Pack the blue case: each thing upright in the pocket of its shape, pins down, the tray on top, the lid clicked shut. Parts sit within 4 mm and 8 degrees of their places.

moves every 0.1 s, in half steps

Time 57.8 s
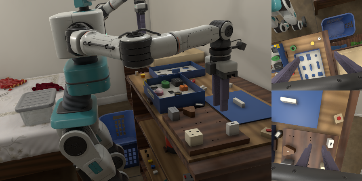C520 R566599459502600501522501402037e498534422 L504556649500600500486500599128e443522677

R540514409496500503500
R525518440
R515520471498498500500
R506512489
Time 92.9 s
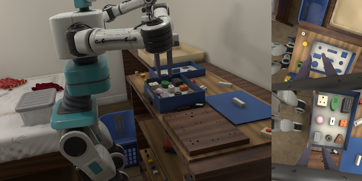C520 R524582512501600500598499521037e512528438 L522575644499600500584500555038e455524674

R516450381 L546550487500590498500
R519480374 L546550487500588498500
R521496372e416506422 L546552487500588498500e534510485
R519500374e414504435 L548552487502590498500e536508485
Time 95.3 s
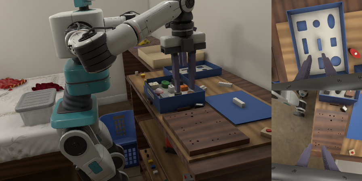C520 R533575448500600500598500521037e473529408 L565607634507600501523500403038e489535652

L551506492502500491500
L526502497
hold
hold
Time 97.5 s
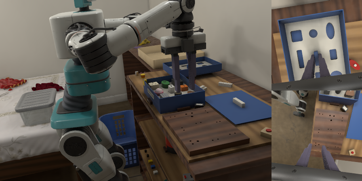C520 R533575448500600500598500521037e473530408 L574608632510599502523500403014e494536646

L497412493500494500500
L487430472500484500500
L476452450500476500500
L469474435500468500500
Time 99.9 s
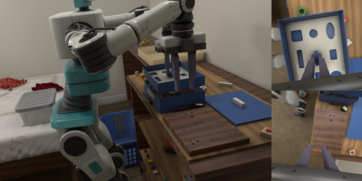C520 R533575447500600500598500521037e473530408 L533594546498599510598500522014e508527610

L500520498e500508500
L500510500
hold
hold
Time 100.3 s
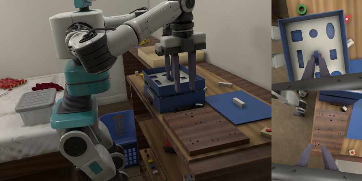C520 R533575448500600500598500521037e473530408 L533597546498599510598500522014e508529610

hold
L500500500
L498502500
L498504502
L500506502
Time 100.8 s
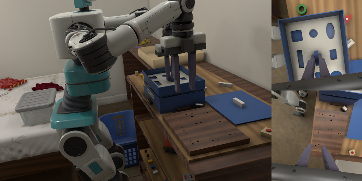C520 R533575447500600500598500521037e473530408 L533598546498599510598500522014e508529610

L500506502
L500506500
L500506500
L500506500
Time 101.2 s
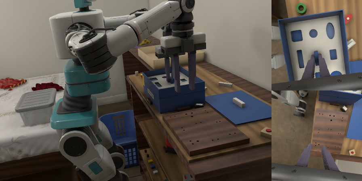C520 R533575447500600500598500521037e473530408 L533600546498599510598500522014e508530610

L500504500
hold
hold
L500498500
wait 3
L500500500500500500510
L500500500500500500507
hold
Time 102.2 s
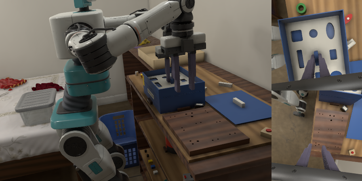C520 R533575447500600500598500521037e473530408 L533600546498599510598500522022e508530610

hold
L500496500
L500486500
L500470500
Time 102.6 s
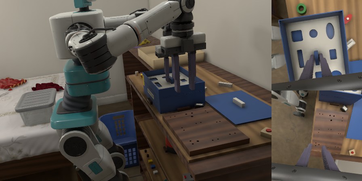C520 R533575448500600500598500521037e473530408 L533599546498599510598500522021e508530610

L500448500
L503442506500504500511
L517462523500512500500
L535486544498524500522
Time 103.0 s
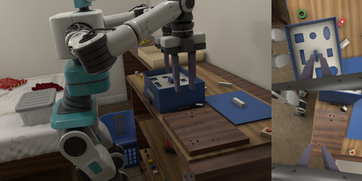C520 R533575447500600500598500521037e473530408 L534589548498599510598500518021e507525611

L556498571496540501500
L568500589494550499500
L573500598492554500500e484500564
L573500598494556501500
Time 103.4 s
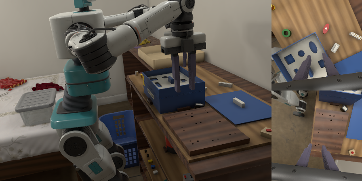C520 R533575448500600500598500521037e473530408 L546588564501600506599500489043e504526624

L573500598494556501500
L570508593494554501500
L562520582496546501500
L548538562498536500500
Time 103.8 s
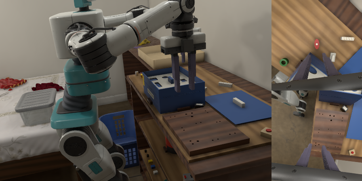C520 R533575448500600500598500521037e473530408 L563590586500600501585500448043e502528630

L527562534500522500500
L510580510
L502582502e498536500
L500570500e498526500
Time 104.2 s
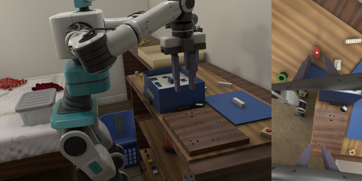C520 R533575447500600500598500521037e473530408 L567606591500600500580500439043e503536630

L500546500
L500524498
hold
hold
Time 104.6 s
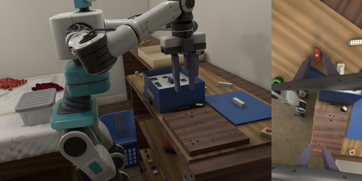C520 R533575447500600500598500521037e473530408 L567612591500600500580500440043e503538630

hold
L500506500
L500514498498502500500
L500528498
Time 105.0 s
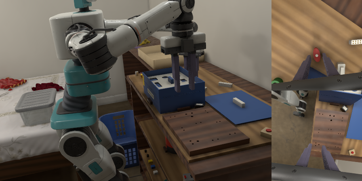C520 R533575447500600500598500521037e473530408 L566614591500600500579500439043e502539630

L500536500500500500500
L500530500
L500518500500500500460
L500508500500500500460
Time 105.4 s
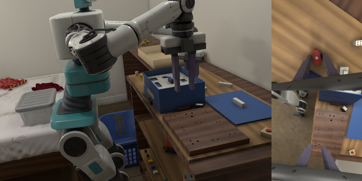C520 R533575447500600500598500521037e473530408 L566620591500600500579500439043e502542629

L500502500500500500460
L500500500500500500461
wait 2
L500498500
L500486500
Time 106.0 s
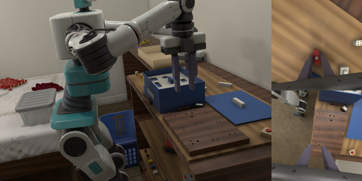C520 R533575447500600500598500521037e473530408 L566620591500600500579500439027e502543629

L502468500
L502434500
L498400500
L493380497500496500500e500438510
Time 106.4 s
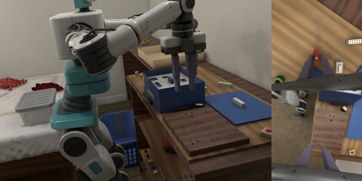C520 R533575447500600500598500521037e473530408 L567610591500600500579500439027e502536630

L486382488500486500500e497436507
L466406470500462502500
L442440452500436502500
L427470438500420500500
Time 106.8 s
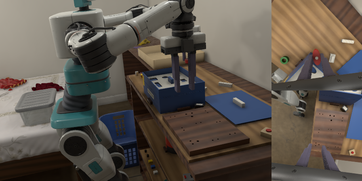C520 R533575447500600500598500521037e473529408 L561587586500600500590500457027e501526632

L421492436498416502500e494490509
L430510444498426502500e498498502
L449522457498444502500e502506498
L471542475498468502500e502520500
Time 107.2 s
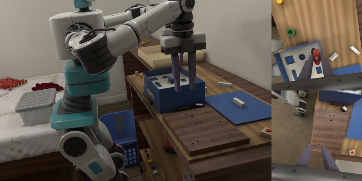C520 R533575447500600500598500521037e473530408 L545587573501600500599499516027e501525634

L488562492498488502500e502534502
L498554498e502528500
L500536500
L500516500
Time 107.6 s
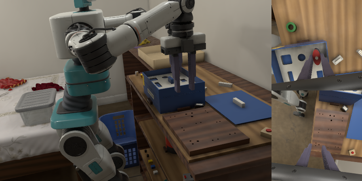C520 R533575447500600500598500521037e473530408 L543597572500600500598500521027e501531634

hold
L500500500
hold
hold
L500504498
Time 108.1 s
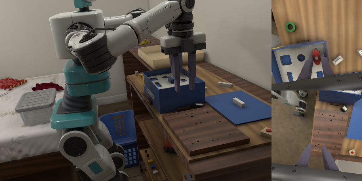C520 R533575447500600500598500521037e473530408 L543598572500600500598500521027e501531634

L502506498
L502508500
L500508500
L500508500
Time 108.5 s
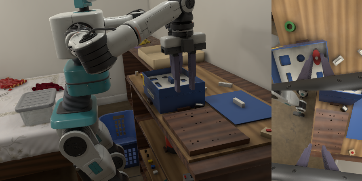C520 R533575447500600500598500521037e473530408 L544600571500600500598500521027e501532634

L500508500
L500510500
L500508500
L500504500
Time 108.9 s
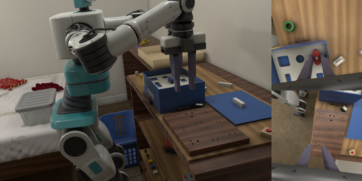C520 R533575447500600500598500521037e473530408 L544601571500600500598500521027e501533634

hold
hold
L500504500500500500510
L500504500500500500507
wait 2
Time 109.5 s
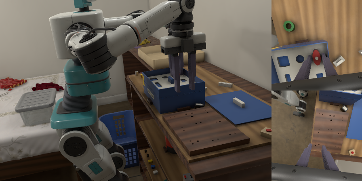C520 R533575447500600500598500521037e473530408 L544602571500600500598500521037e501533634

L500494500
L500482500
L502464500
L502442500
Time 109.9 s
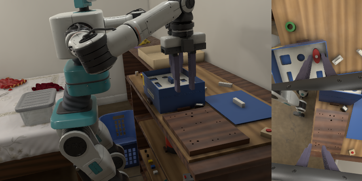C520 R533575447500600500598500521037e473530408 L544596571500600500598500521034e501531634

L497438505500500500503
L490460514
L476484535502500502509e482488534
L459496565e466492559
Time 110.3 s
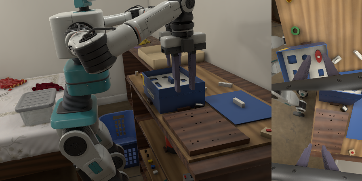C520 R533575447500600500598500521037e473530408 L541589575500600500598500521043e499527637

L445502588504500501500e450498579
L437510597504500501500e437502585
L433520600504500501500
L434534602505500503500
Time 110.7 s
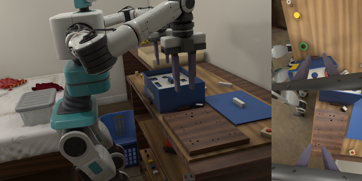C520 R533575447500600500598500521037e473530408 L527592598500600503598499521043e486528655

L434544604505500503500
L434548604507500503500
L434550602507500503500
L434550602505500503500
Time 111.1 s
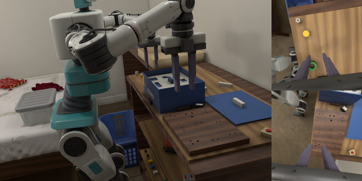C520 R533575447500600500598500521037e473530408 L512602621499600507598500521043e465533670

L435550600505498503500
L440546593504498501500
L451536574504500501500
L468522547504500501500
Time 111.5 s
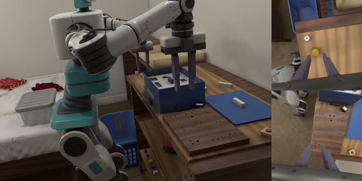C520 R533575448500600500598500521037e473530408 L500611639498600509598500522043e443535677

L486512523
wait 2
L500500500
hold
L500502500
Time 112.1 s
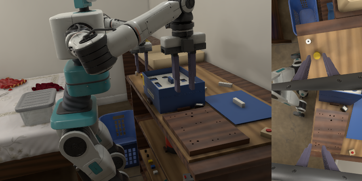C520 R533575447500600500598500521037e473530408 L499612640498599510598500522043e441535678

L500508500
L502518498
L502530498e510502498
L500532500e506500499
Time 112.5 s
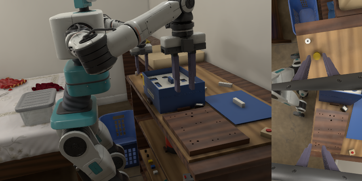C520 R533575448500600500598500521037e473530408 L500616640498599510598500522043e442536677

L500524500
L500514500500500500460
L500506500500500500460
L500500500500500500460
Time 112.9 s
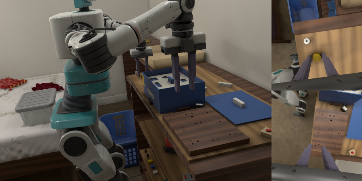C520 R533575447500600500598500521037e473530408 L500620640498599510598500522029e443536677

L500500500500500500471
hold
L500500500
L500494500
L500482500
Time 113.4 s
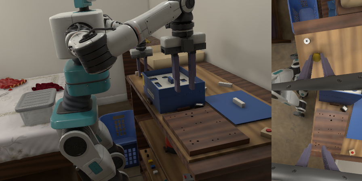C520 R533575447500600500598500521037e473530408 L500619640498599510598500522028e442536677

L502458498
L503422493
L509394472
L523382441
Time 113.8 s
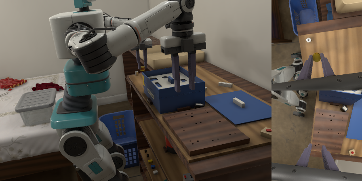C520 R533575448500600500598500521037e473530408 L501604638498599510597499522028e443533677

L534392412e597466476
L543416392e619462461
L545444384e624468446
L546476379e620480435
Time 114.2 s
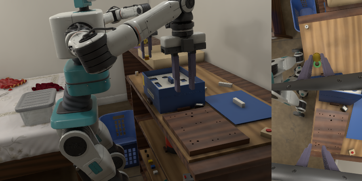C520 R533575447500600500598500521037e473530408 L509585616497599511598500522028e467526669

L547494381e608486427
L547500381e599490418
L547500381e589490410
L547500381
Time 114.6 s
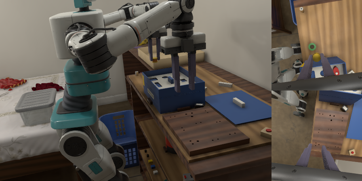C520 R533575448500600500598500521037e473530408 L519584590497599511598501522028e489523651

L544506390
L537518404
L527534430
L516554464
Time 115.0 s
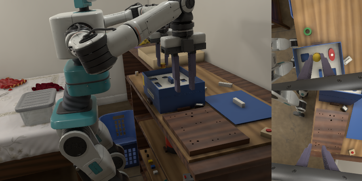C520 R533575447500600500598500521037e473530408 L526586571497599511598501522028e501524632

L506558489
L504544499
L502524502
hold
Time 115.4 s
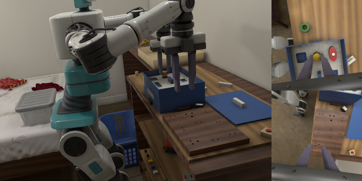C520 R533575448500600500598500521037e473530408 L528597568497599510598500522028e502529631

hold
L500500500
hold
L500502500
L500506500
L500508500
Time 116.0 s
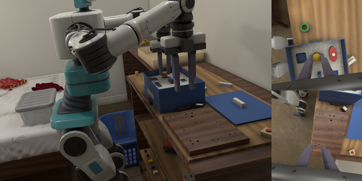C520 R533575447500600500598500521037e473530408 L528598568498599510598500522028e502530631

L500508500
L500508500e500498500
L500508500e500498500
L500508500
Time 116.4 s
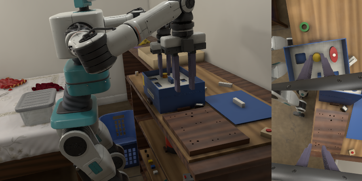C520 R533575448500600500598500521037e473530408 L528599568498599510598500522028e502530631

L500508500
L500506500
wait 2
L500502500500500500510
L500502500500500500506
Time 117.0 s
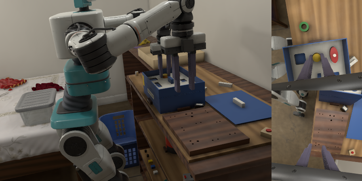C520 R533575447500600500598500521037e473530408 L528601568498599510598500522028e502531631

hold
hold
hold
hold
L500494500
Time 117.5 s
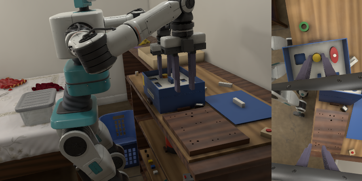C520 R533575447500600500598500521037e473530408 L528601568498599510598500522034e502531631

L500480500
L502460500500500500504
L504440499500498500500
L522442496498492498529
